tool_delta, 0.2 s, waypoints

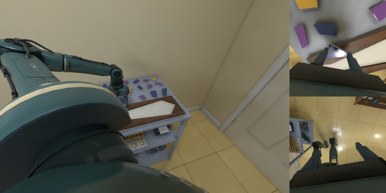R 393 206 -113, 0 100 0, 62 0 -78, 110. L -149 444 475, 1 100 2, 95 0 -31, 61. Base. Head 52 40. Camera 502, 0 64 77, 100 0 0

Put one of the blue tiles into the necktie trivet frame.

R500500500 L416480505500499438489 B500500500
